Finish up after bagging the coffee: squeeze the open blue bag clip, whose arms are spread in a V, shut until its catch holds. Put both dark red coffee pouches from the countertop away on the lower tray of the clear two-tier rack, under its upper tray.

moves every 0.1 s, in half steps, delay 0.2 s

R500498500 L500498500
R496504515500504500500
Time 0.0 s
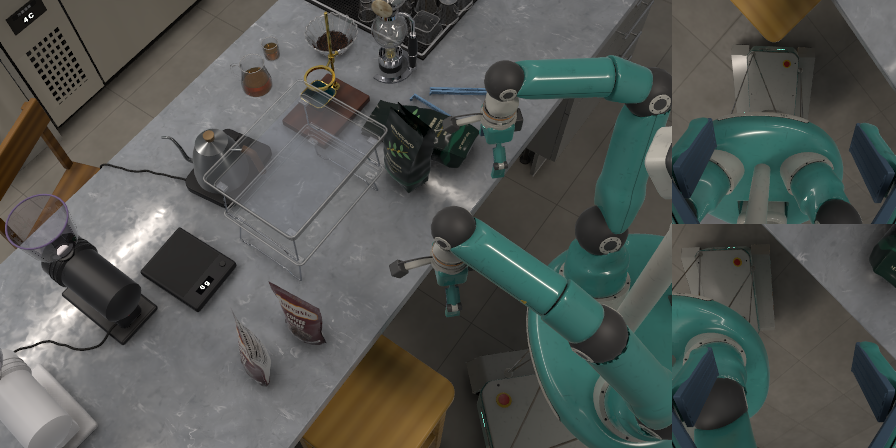C560 R556819468500600500489500599096e626779470 L526819394500600500489500599096e582786356

R487512536501510498500
R479522559501518496500
R472528575501522496496
R472534586501524496500
R472536592501526496484
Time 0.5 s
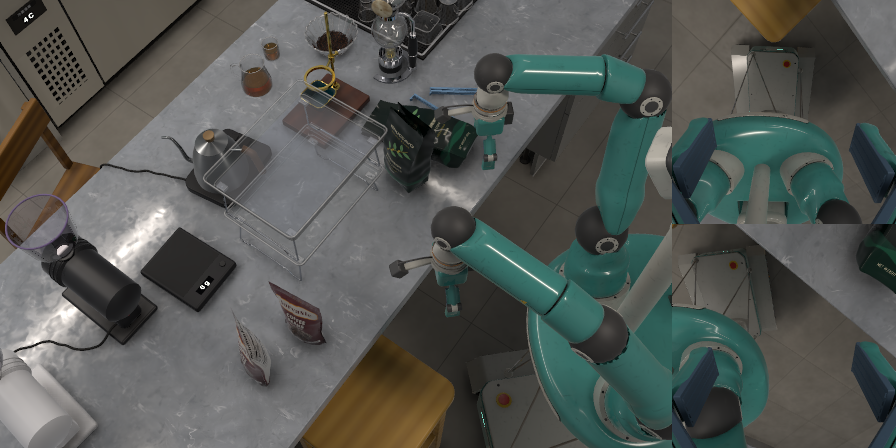C560 R552823477502600500498500600095e623778469 L526819394500600500489500599096e582787356

R474540594503528497500
R474542594502528499473
R475544595502526499500
R477546595502524499477
R480548594502526501500
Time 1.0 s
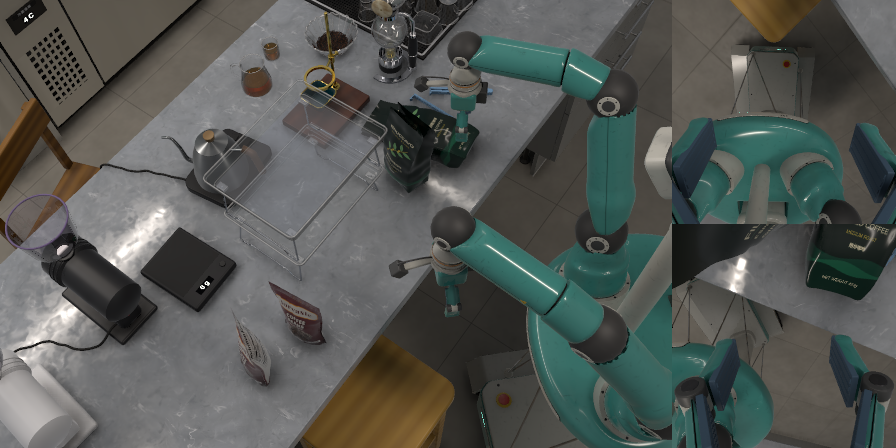C560 R545834502505600499523500597062e608778471 L526819394500600500489500599096e582786356

R482548593501526502474
R485550591501526502500
R485552591502524501479
R485556591503524503500
R487558590503526503500
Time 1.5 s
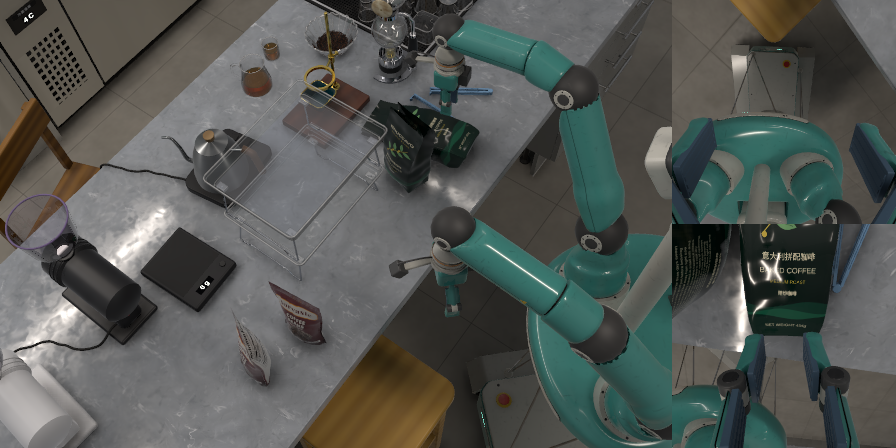C560 R540848527505600497545500589027e594786481 L526819394500600500489500599096e582786356

R491560584503524503500
R492562579503522505500
R493560566503520505500
R495556552503516503500
R498550532503510503500
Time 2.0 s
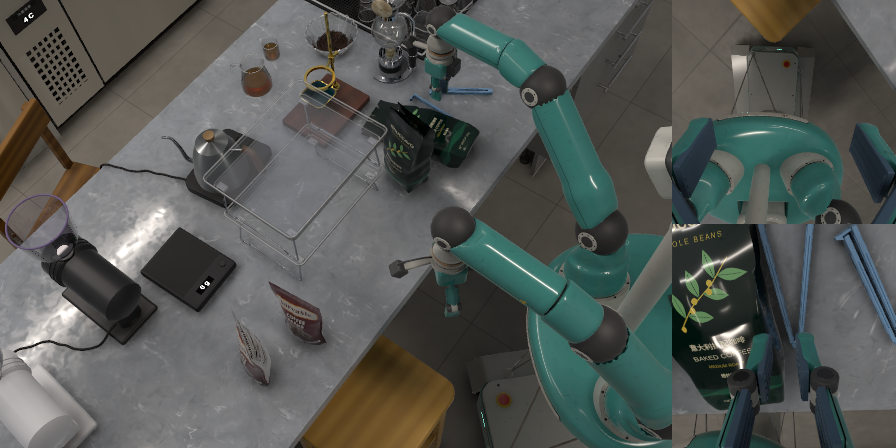C560 R537865550502600498564500577018e584801495 L526819394500600500489500599096e582786356

R498544516
R498528506502502501500
hold
hold
hold
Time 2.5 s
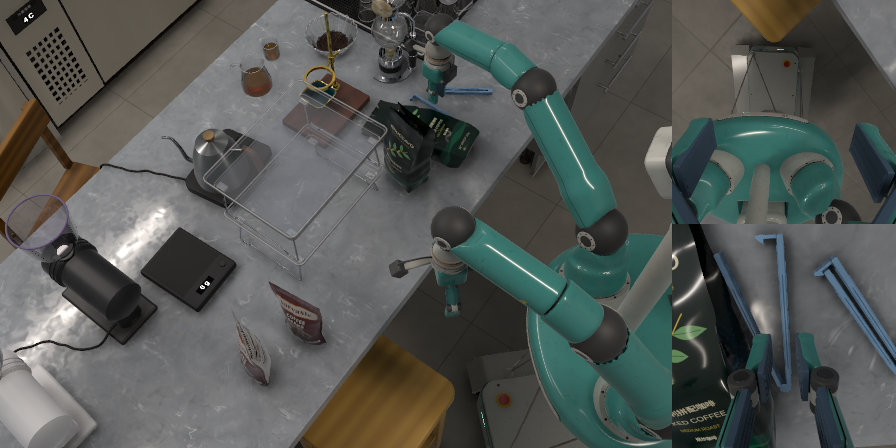C560 R537877556500600500569500573018e581809501 L526819394500600500489500599096e582787356

hold
hold
hold
R502496501
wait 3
R502524501
R504548501
R504556501499500502500
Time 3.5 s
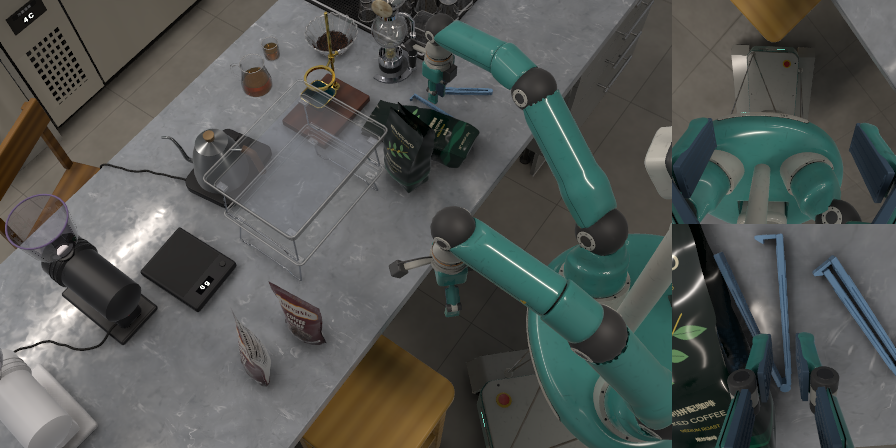C560 R537876556500600500569500573018e581809501 L526819394500600500489500599096e582787356

R502544501
R502530499
R502518501
hold
R500500500
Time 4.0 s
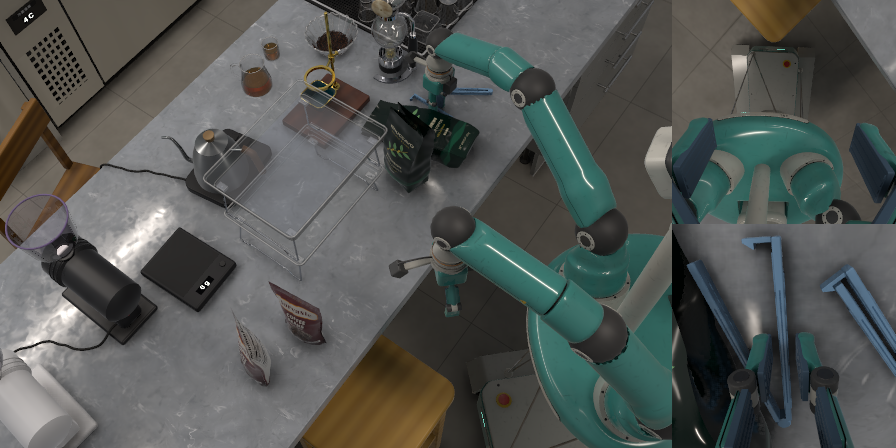C560 R537888556499600500569501573018e581811502 L526819394500600500489500599096e582787356

R500498500500500500482
hold
hold
hold
hold
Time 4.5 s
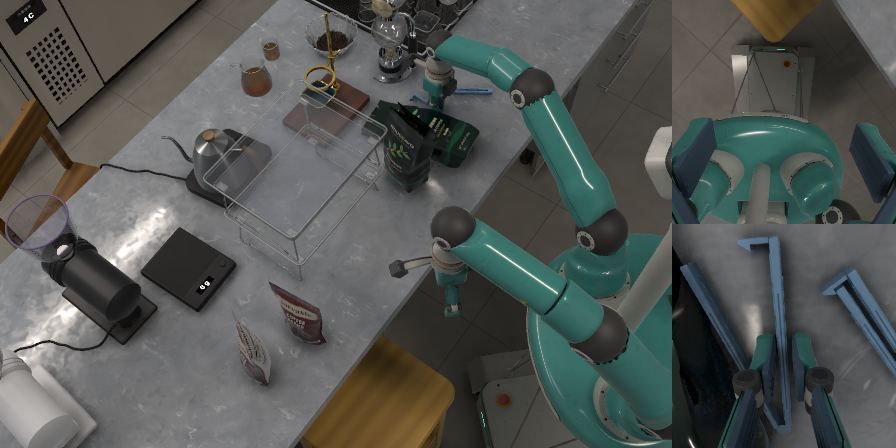C560 R537890557500600500569500573007e581812503 L526819394500600500489500599096e582787356

hold
R501498502500498500500
R510496511500494500500
R515496520500488500500
R517498521500486500500
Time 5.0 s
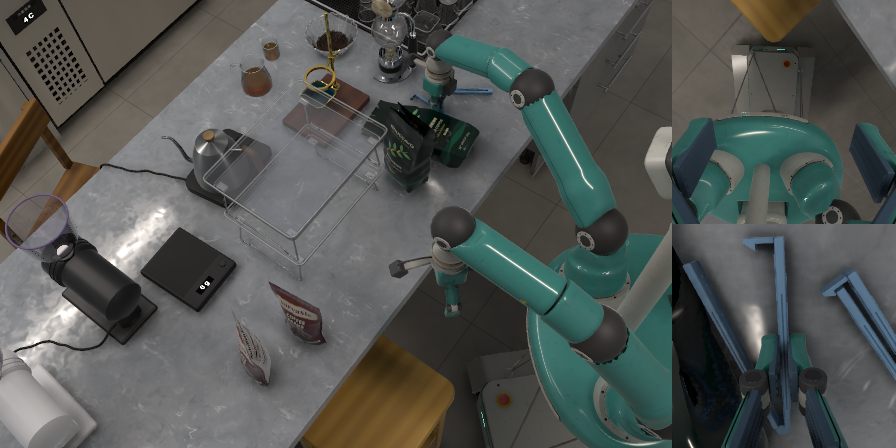C560 R538890557500600500567500574005e581812503 L526819393500600500489500599096e582787356

R514500516500488500512
R506498510502492501500
hold
R500498500
R502496499
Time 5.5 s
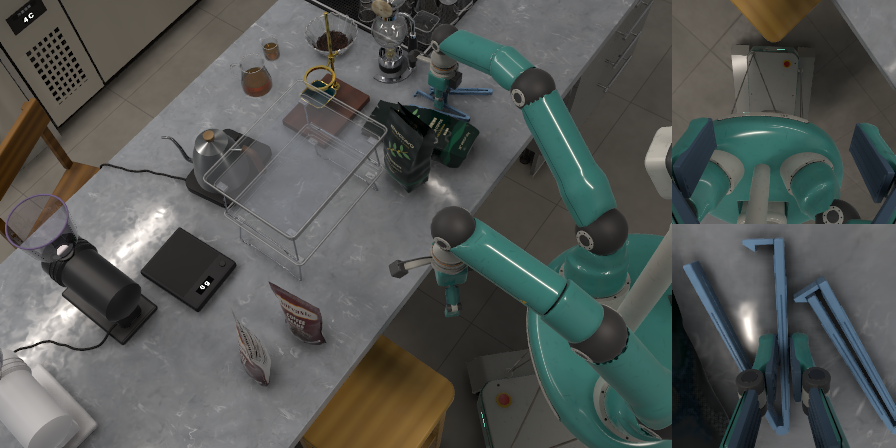C560 R540890561499600500560500580014e582814504 L526819394500600500489500599096e582787356

R502480499
R501462496500498500533
R501458480500486500500
R505468466500474500500
R505482474500480500500
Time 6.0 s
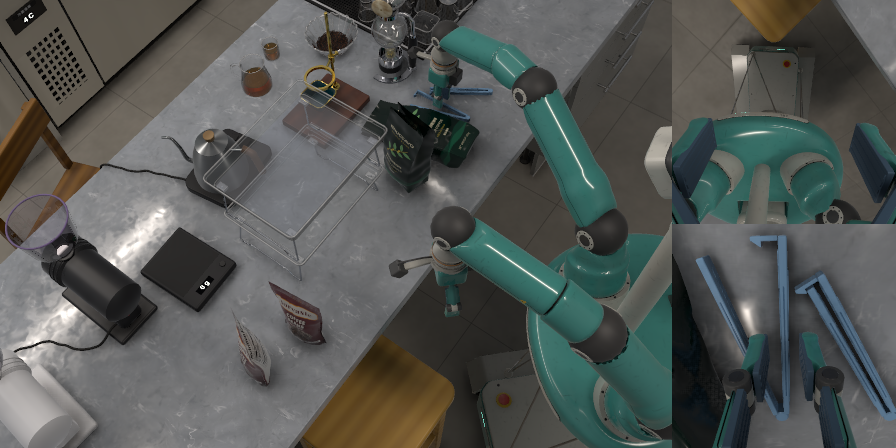C560 R540885560499600500559500581028e582812504 L526819394500600500489500599096e582787356

R503492490
hold
hold
hold
hold
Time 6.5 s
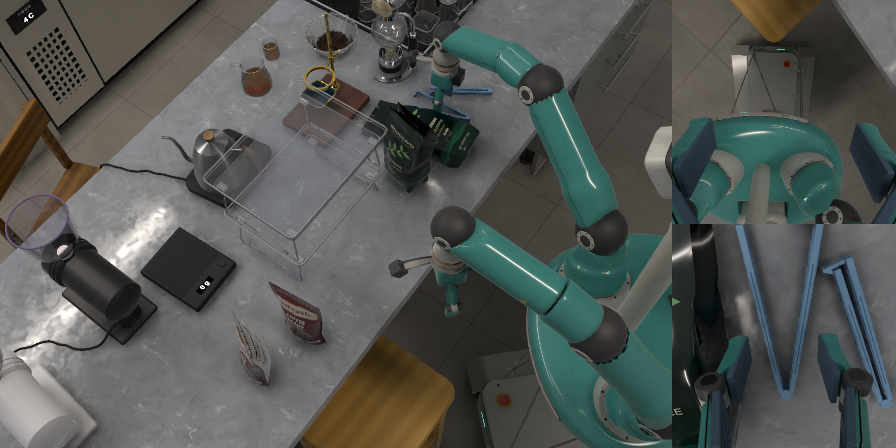C560 R541882556499600500549500587051e584806500 L526819394500600500489500599096e582787356

hold
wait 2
R502510501
R504522501499502498500
R504526501
R502522501500502500500
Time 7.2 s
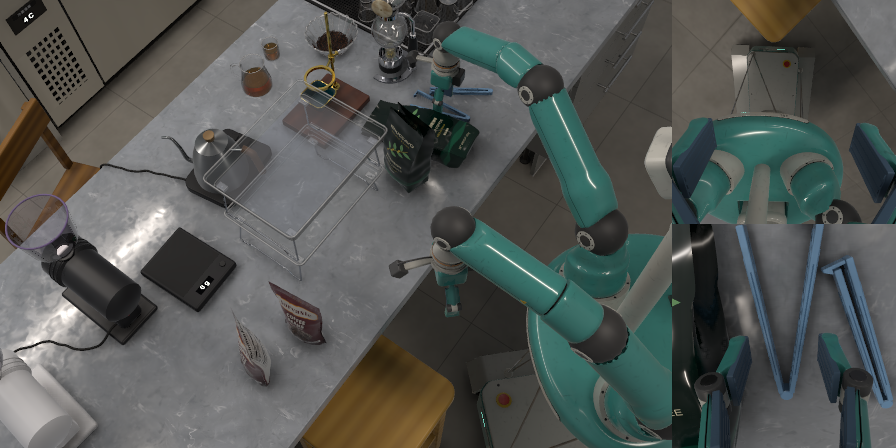C560 R541883556499600500549500587051e584807500 L526819393500600500489500599096e582787356

R502516501
R502510501
R500506500
R500502500
hold
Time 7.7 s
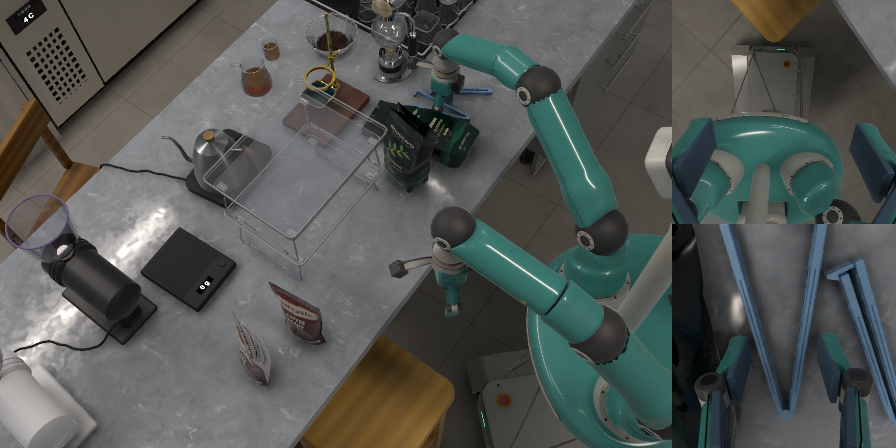C560 R541888556500600500550500586051e583809502 L526819394500600500489500599096e582787356

R502498501500500500460
R502498501500500500460
R500498500500500500460
hold
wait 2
R502498501500500500460
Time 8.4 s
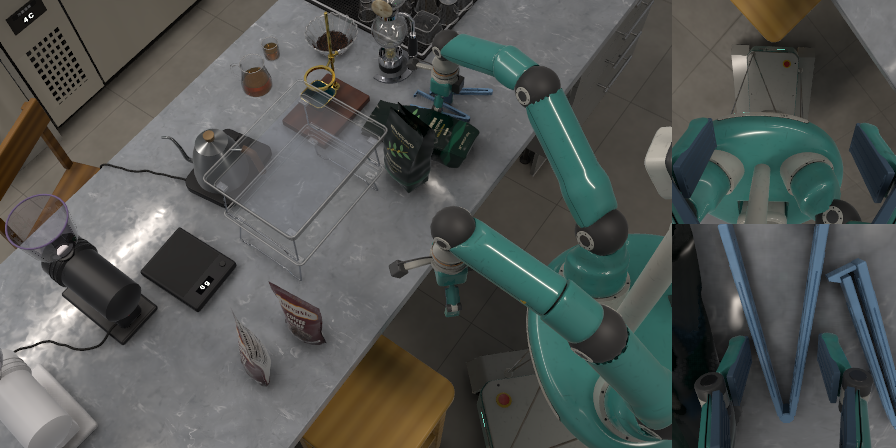C560 R541889556500600500550500586049e583809502 L526819394500600500489500599096e582787356

R502498501500500500490
R502498501500500500480
hold
hold
hold
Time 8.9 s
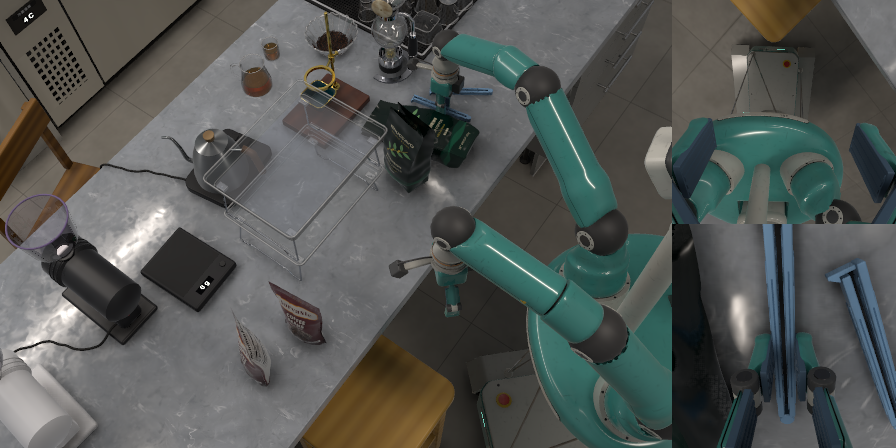C560 R541889556500600500550500586014e583809502 L526819394500600500489500599096e582787356

hold
hold
hold
R500498500500500500520
hold
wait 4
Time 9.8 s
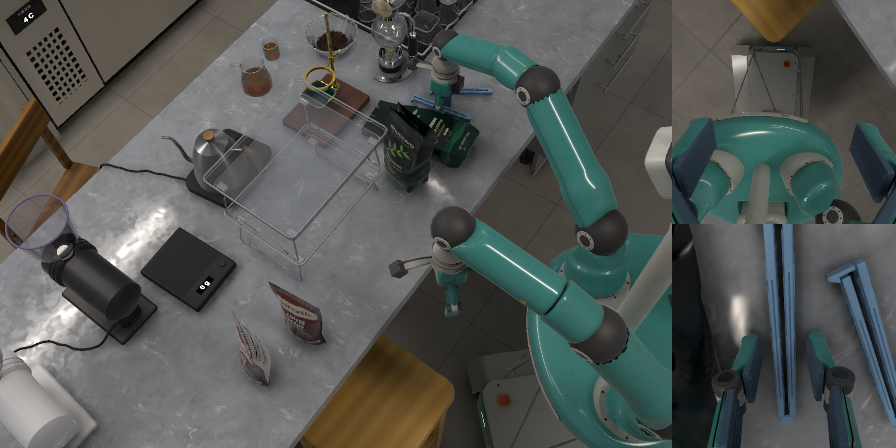C560 R541889556500600500550500586034e583809502 L526819394500600500489500599096e582787356

R500482500
R500456500
R496432501501500502500
R485414502503500505500
R472406497503498505500 L489498493501502504500
R456406485504498507500 L467498483505506512500
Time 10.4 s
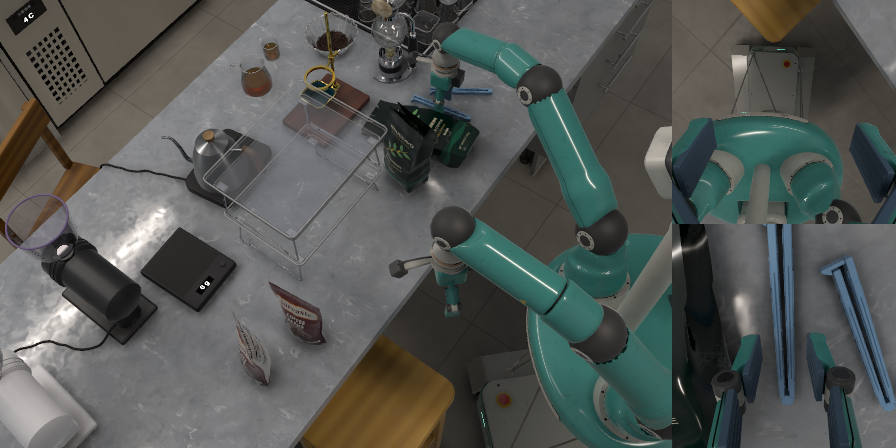C560 R541881556500600500551500586034e584807500 L526819394500600500489500599096e582787356

R447410472504498507500 L443500473510510519500
R444412463504498509500 L424500466510512523500
R441416458504498509500 L412500463511514530500
R441418456504498509500 L406500465512514532500
R441422450503498511500 L404500465512514534500
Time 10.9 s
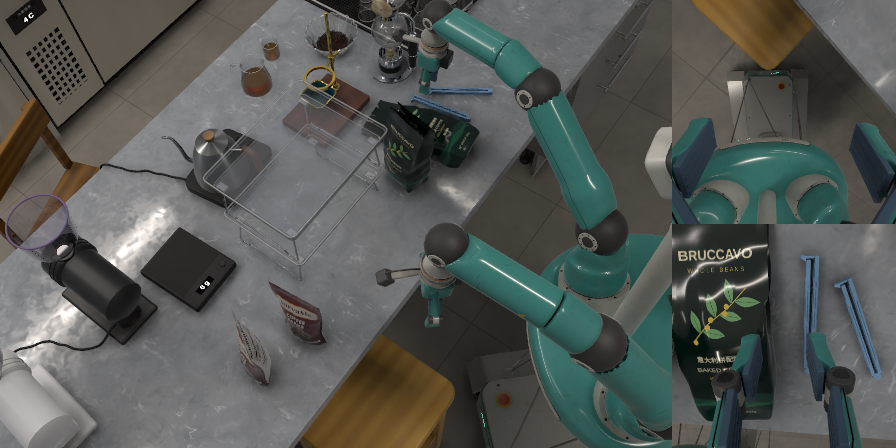C560 R529857551493600504549500587034e581803495 L515820388488599506496493600096e581787352

R442424446503500511500 L401500466509516535500
R443426442505498512504 L403500469507516535500
R444430438505498512500 L402500471509514535500
R445434432503498511507 L404500471509514535500
R447438426503498511500 L404500471507514535500
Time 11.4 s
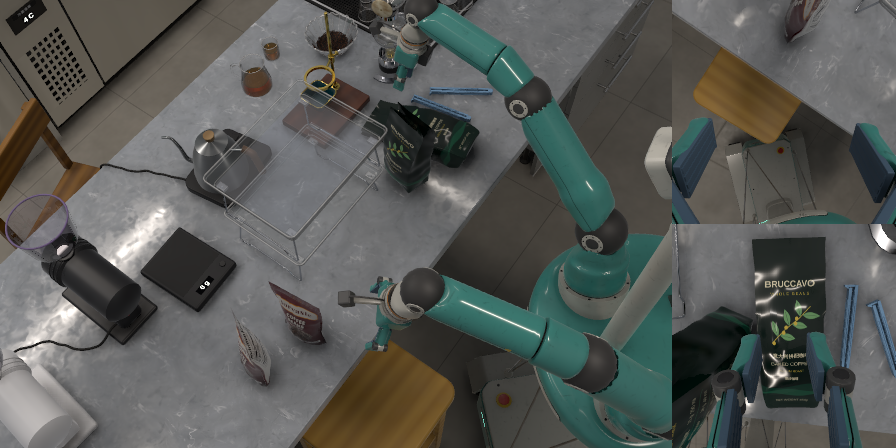C560 R513836537483598508548501588034e575800488 L489821379461590519513485598096e576790344

R450444423504496509500 L406502472507512535500
R454450416502496509500 L410502473507512537500
R455458410502496507505 L414502474509512537500
R458464407501496504500 L417504477507510537500
R459474403501496502503 L419506477506508539500
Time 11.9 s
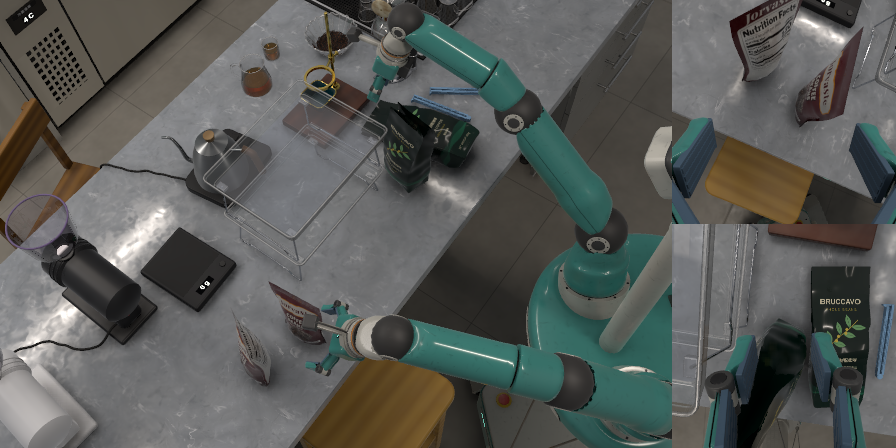C560 R498820516474596511545502589041e568798478 L463822371438572532531485594096e568797339

R459480403501496502500 L423508480506508539500
R462484399501496502500 L426508481506506539500
R464488398501496502500 L432512484505504536500
R466492398501496502505 L438516490504502534500
R468494399503498505500 L447520497503500530500
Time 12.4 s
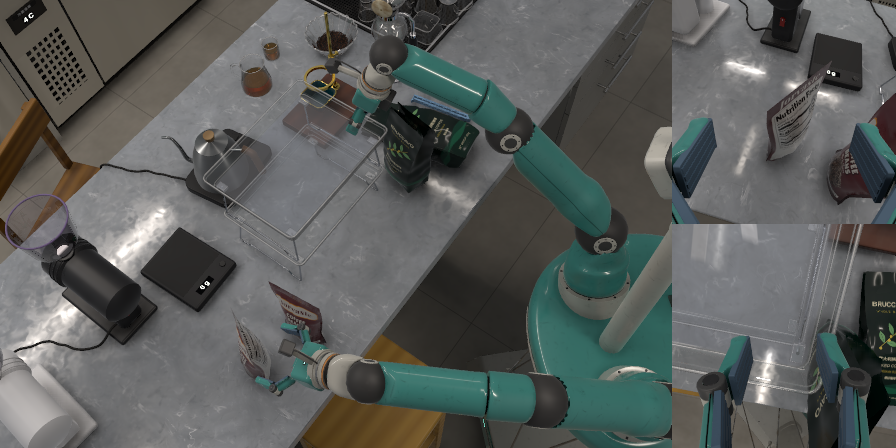C560 R487814490471595513542501591049e562797465 L442825365421546541542492590096e559808335

R469498397503498505503 L461524506503500521500
R473500396503496505500 L477526517501500513500
R474502394502496507500 L489522518
R476504395502498507500
R479504396502498507500 L501498502
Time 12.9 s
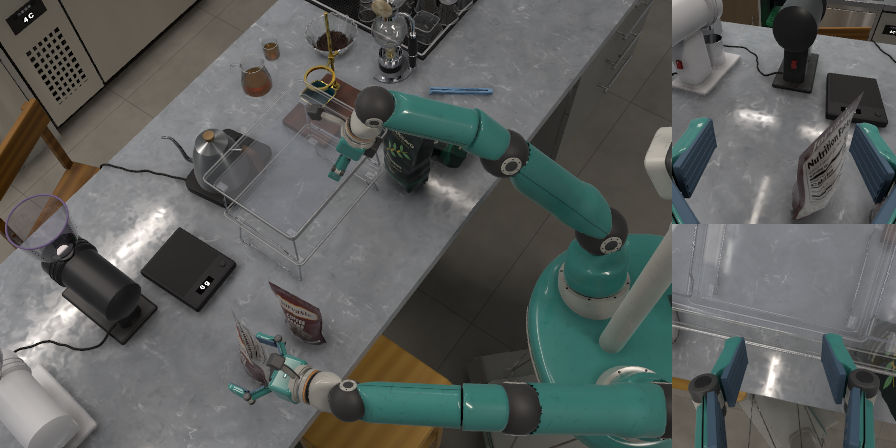C560 R478813461467593515540499592057e558796451 L429831365413526543544500590096e551820336

R480508394504498509500
R480510394504498509503
R484512395504496509503
R486514395503496511503
R486516395505498514500
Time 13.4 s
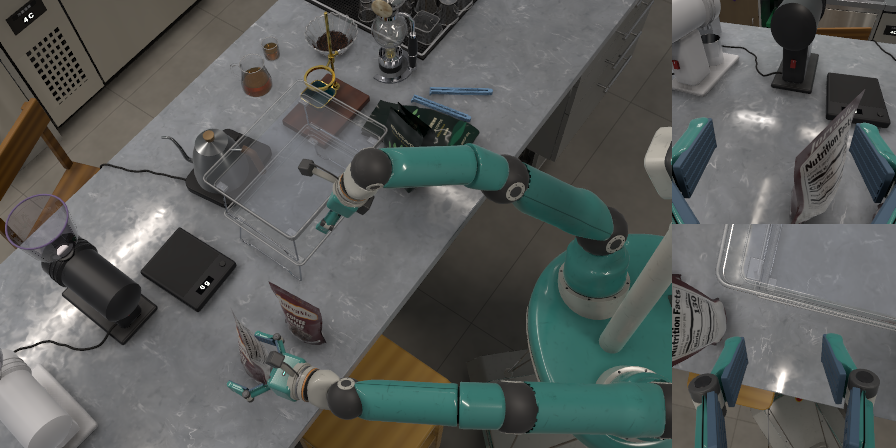C560 R471816432461590517538499592057e556797437 L428833367413526542544500590096e551821337

R487520398505498514500
R489524400503498513500
R490526413503498513500
R487530429503498511500
R485532453502498509500
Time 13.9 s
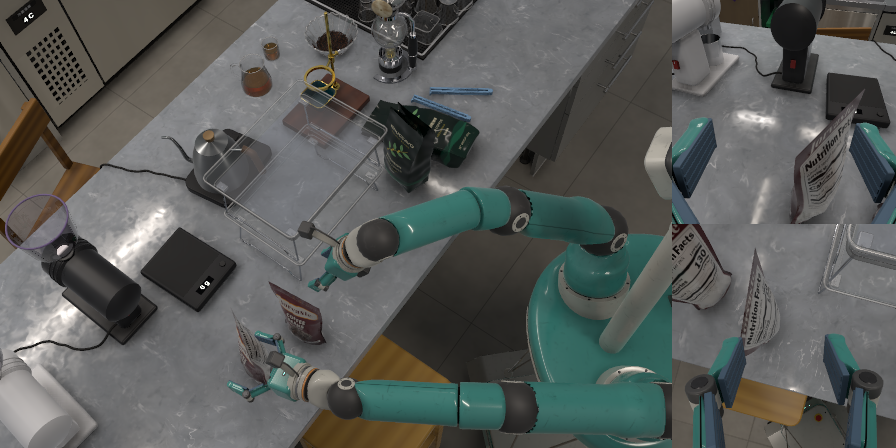C560 R467822404450584520536499593060e556801422 L428833366413526542544500590096e551821337

R482532481
R487522501499498502500
R495508505
hold
hold
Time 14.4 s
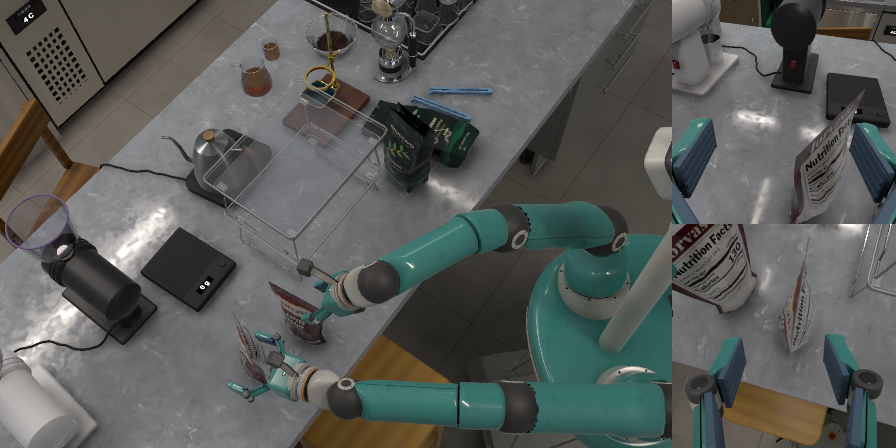C560 R463831394445581521535500594060e554804417 L428833366413526543544500590096e551821337

hold
hold
L502494501
L504492501
R504496501
hold
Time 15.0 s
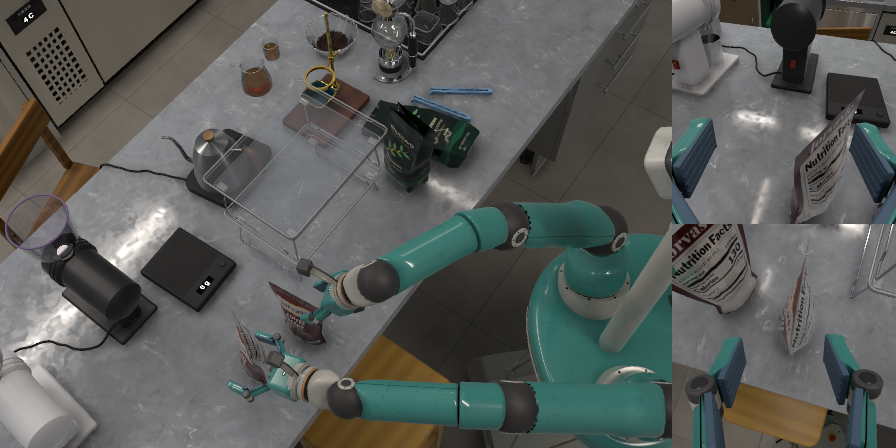C560 R463831394445581521535500594060e555804417 L428833366413526542544500590096e551821337

R502496501
hold
R499500502 L499500502
R489518510 L496516515
R479538517 L492534529
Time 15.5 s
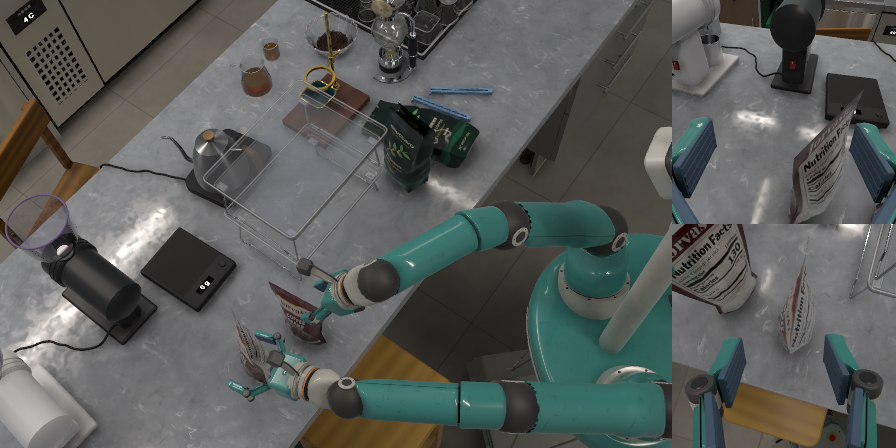C560 R463831394445581521535500594060e555803417 L429833367413526543544500590096e551821337

R474544520 L489542534
R477536517 L490534530502498501500
R485524511 L494520521
R493512504 L499510512500500500500
R498504501 L501504504
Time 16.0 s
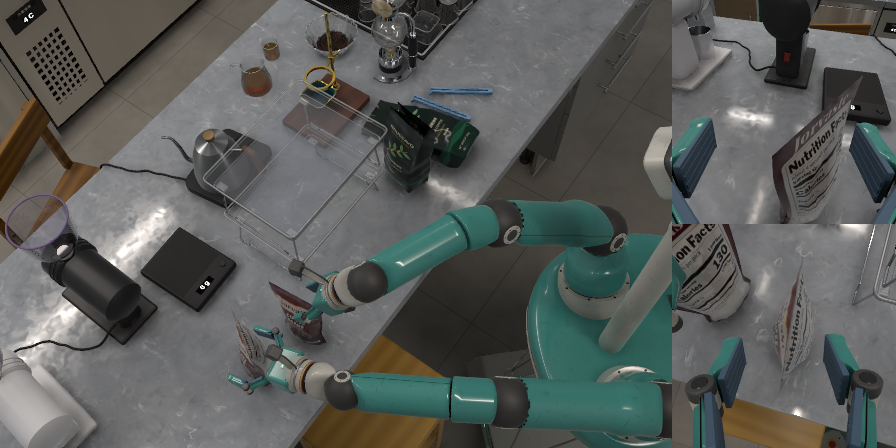C560 R457840398445581521535500594060e552806420 L426841373413526542544500590096e549826340

hold
R502496501 L502496501
R504496501500500500460 L502496501500500500460
R502496501500500500460 L502496501500500500460
R502496501500500500460 L502496501500500500460
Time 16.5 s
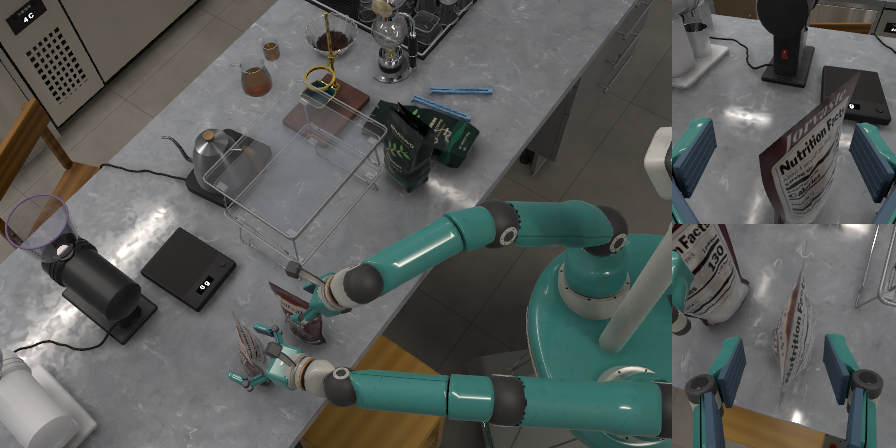C560 R456842398445581521535500594060e551807420 L426843375413526542544500590096e548828342

R502496501500500500460 L502496501500500500460
R502496501500500500460 L502496501500500500460
L502496501500500500460
L502496501500500500460
L502496501500500500460
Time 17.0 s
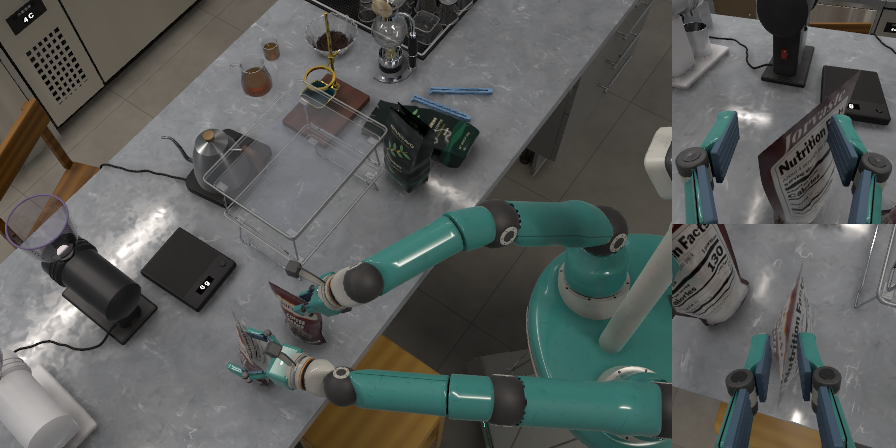C560 R456842399445581521535500594013e551807420 L426843375413526542544500590060e548828342

L502496501500500500469
hold
L501498498
hold
R502492501
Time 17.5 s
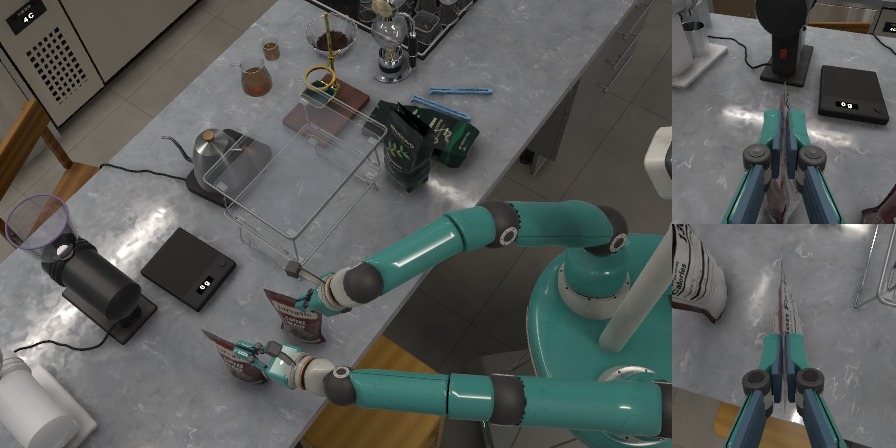C560 R456842399445581521535500594002e551807420 L426843375413526542544500590003e548828342

R504472501500498500500 L502490499
R505446503500496500500 L501484498
R514432510506486500500 L501472498
R522430520511476499500 L504468501
R528440526513470499500 L508468508
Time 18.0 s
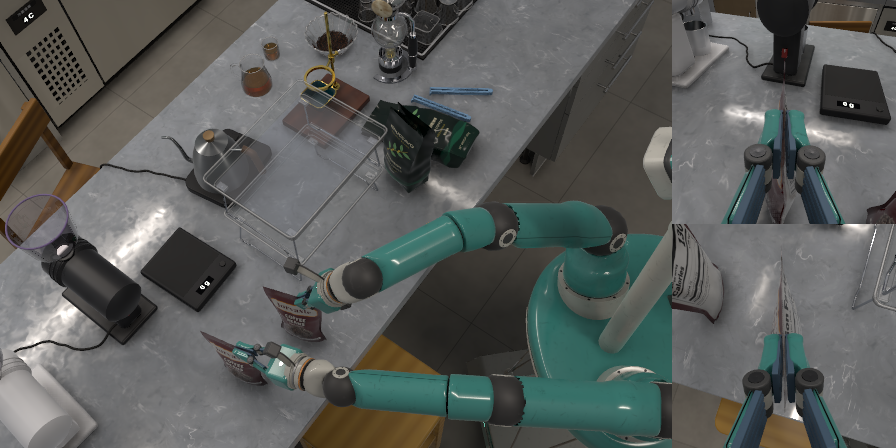C560 R456837399446582520533500594002e551808419 L425842374413527542544500590002e548828342

R530454526515468500500 L514468516499504502500
R532464527515466500500 L520470520500506500500
R534470527514466502500 L524472521500508500500
R538474528514466502500 L531478525500508500500
R542476529514466502500 L534482527500510500500
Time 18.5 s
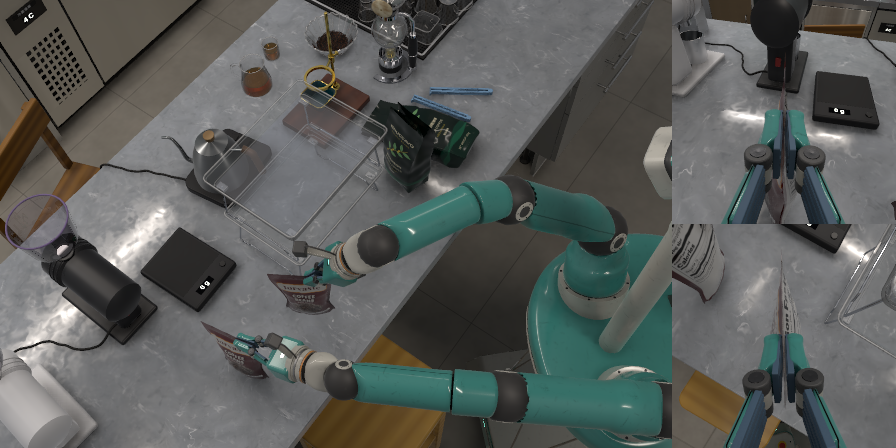C560 R463824405442580514506487599002e559796428 L428836377414527544546500589002e549825343

R542480528514466504500 L538486528501510498500
R542484528514466504500 L538490528500510500500
R544484530514466504500 L540490531500510500500
R546484530515466506500 L540492529500508500500
R546488530514468508500 L541494527500508500500
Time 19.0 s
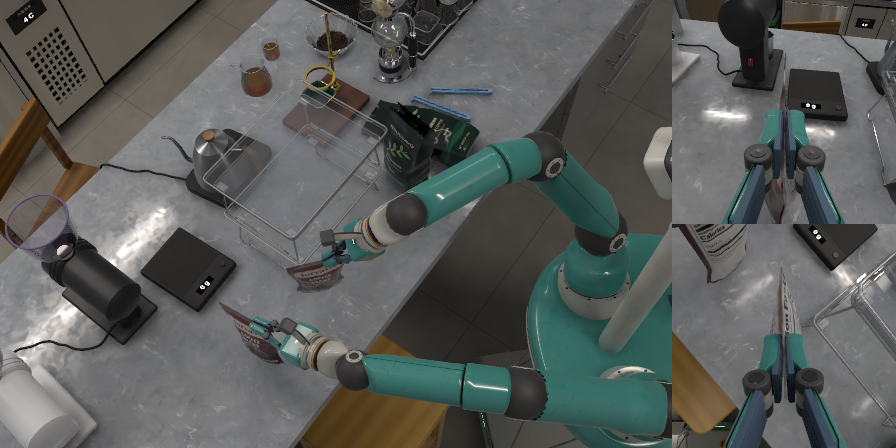C560 R473820413437577504475474593002e573784443 L436833384419528551553499585002e554814341

R545490532514468510500 L539496525500508500500
R543490532513468512500 L537496524500508500500
R543492534513470512500 L535496524499506502500
R543494534515470514500 L533496523501506502500
R540496535516470517500 L530496518502506501500
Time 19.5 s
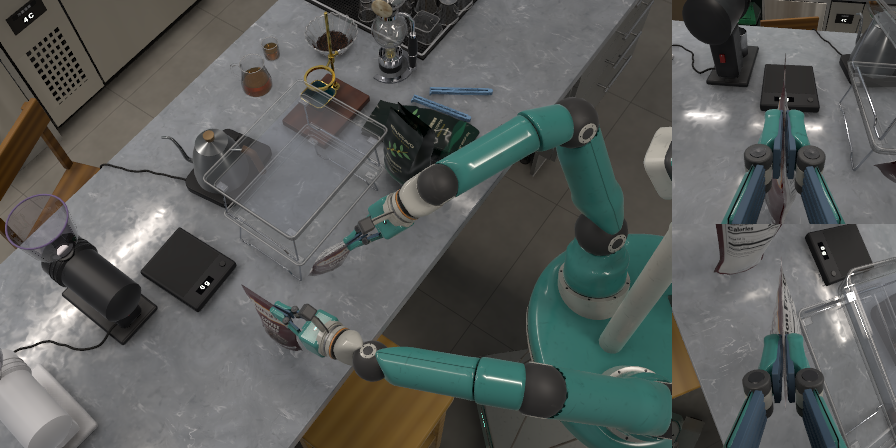C560 R484818421431572493451460577002e589778457 L446832391423528557559499581002e560805339

R539496533516472517500 L527496515500504500500
R537498532516474519500 L523498514500504500500
R532500529514478518500 L520498511
R525502523511482515500 L514496508
R515500512506490508500 L507496504
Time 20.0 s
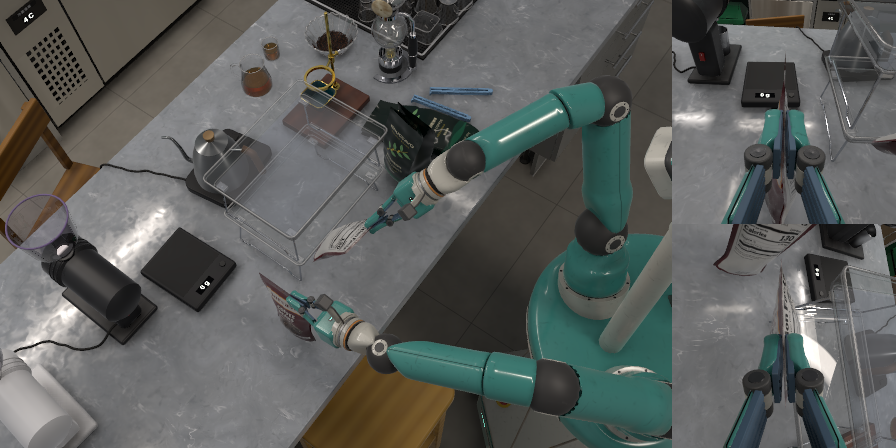C560 R495818430424562482440442555002e606777467 L454833396425528560563499578002e564801339

hold
R500494500501500502500
hold
hold
R510502509504494509500
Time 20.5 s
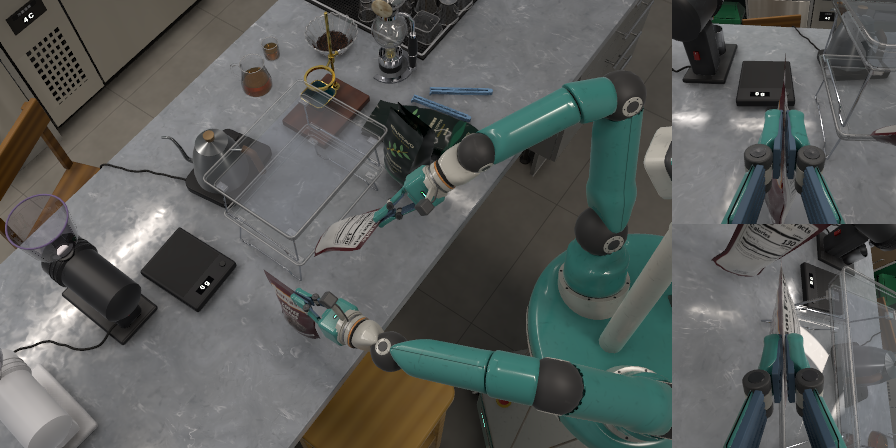C560 R498819433422559479439436547002e611777469 L455833397426528561563499578002e565800339

R516506517508488517500 L502494501
R521512524511488519500
R519518523515488520500
R511526521517488521500
R506528518517490523500 L502496499
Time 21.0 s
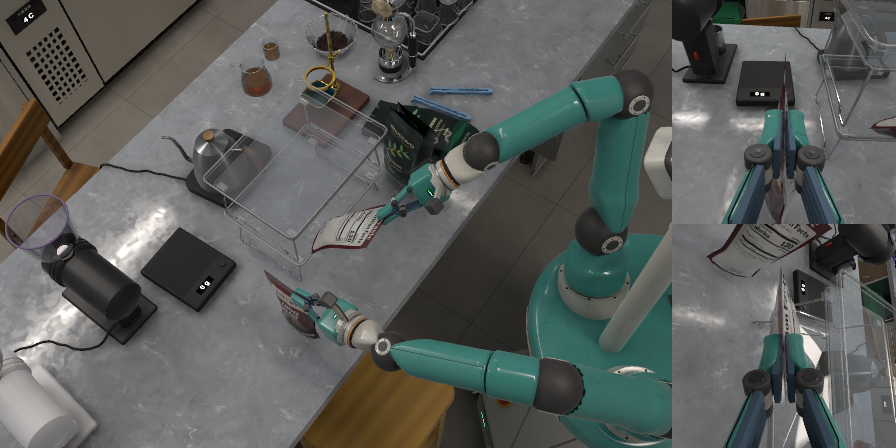C560 R500821436418552476443428540002e616778470 L456833398426528561563499578002e565800339

R498526514514494518500 L506496502
R493524513513500514500 L509496504499502502500
R489522512513504514500 L513494507
R489522512513504514500 L513496505
R479528511516504517500 L520496511502504501500
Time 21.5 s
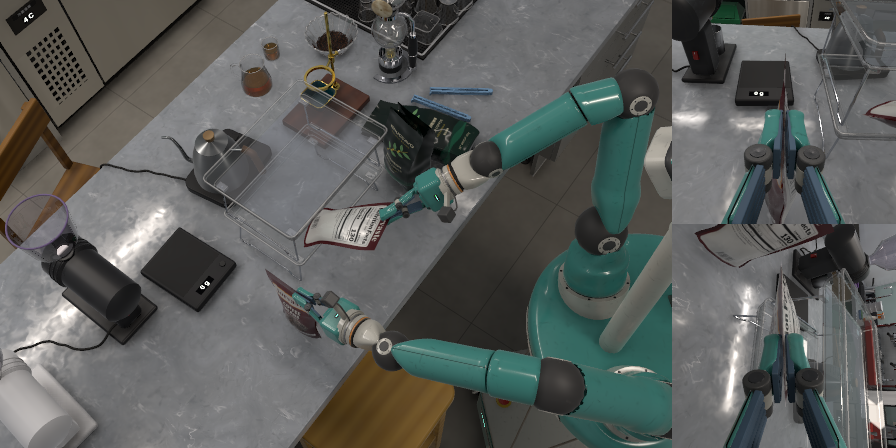C560 R501829440412541475453415525002e617778469 L456833398426528561563499577002e565799339

R462536513521506522500 L530498518502506501500
R448542518523512524500 L536502522499506502500
R439540519523514522500 L538504522499506502500
R434538524522516520500 L538506520
R428538529520516518500 L536510520501504502500
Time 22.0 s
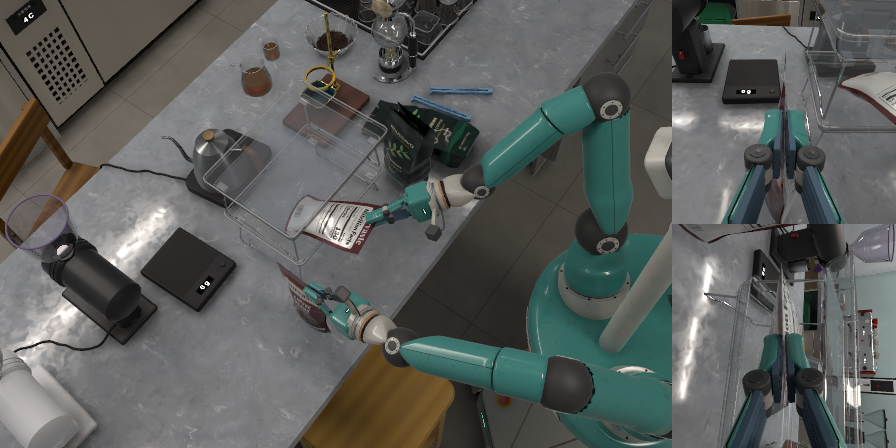C560 R492839444405529487470406513002e602778468 L463834402428527564566500575002e568796339

R430534531515512514500 L529514516501504502500
R435526535508508508500 L520518511501504502500
R447520536501506502500 L513518505
R460514533498502499500 L506518502
R469512525496500499500 L502514501
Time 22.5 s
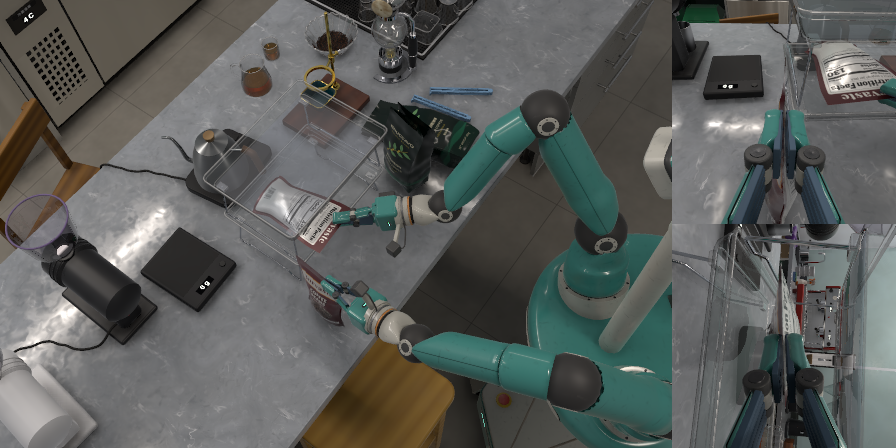C560 R473850452402518503482402501002e577787467 L470838406430526566569500573002e571794339

R476510521496500499500 L502510501
R487504511 L502504499
R497496505 L502498499
R502496501
hold
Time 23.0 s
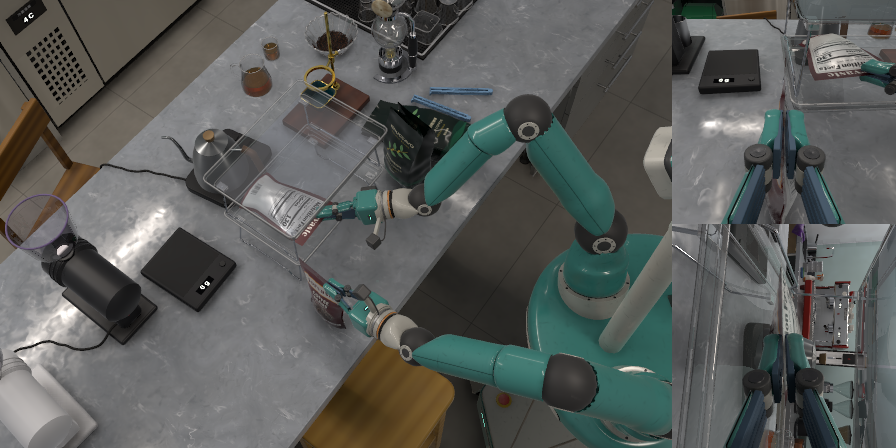C560 R464855458402521503479402504002e571791469 L471843406430526567569500572002e569795339

R502496501500500500513 L502496501500500500534
hold
hold
hold
hold
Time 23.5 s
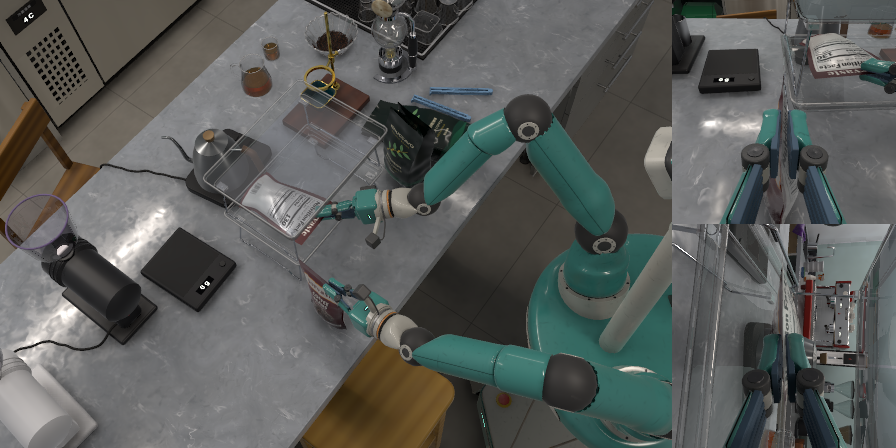C560 R464855459402521503479402504007e571791469 L471843406430526566569500572010e569795339

hold
R502498499 L502498499500500500505
R515498489 L511494490
R532498473 L524490479500500500510
R548490459502498501500 L536484464
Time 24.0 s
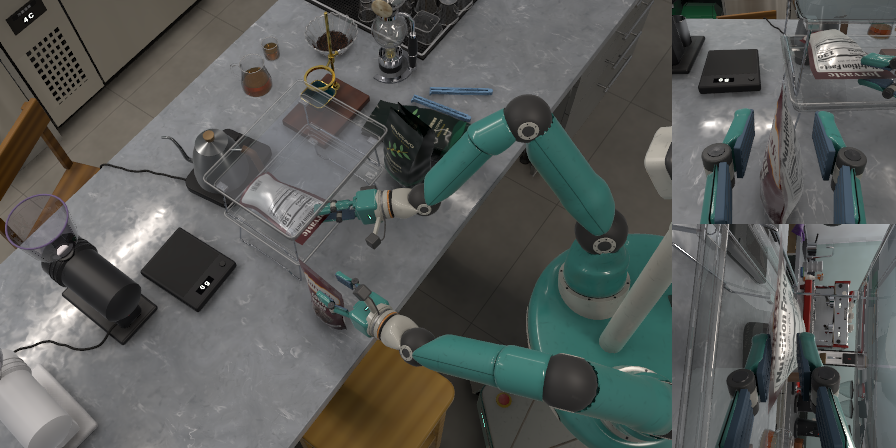C560 R465855458402521503479402504019e571791469 L471843406430526567569500572045e569795339

R556480450502494499500 L543482453500500500520
R548474450504488493500 L548480442
R531470452505480487500 L552478435500500500536
R515468458506474483500 L550478426
R505466466509472482503 L548476419
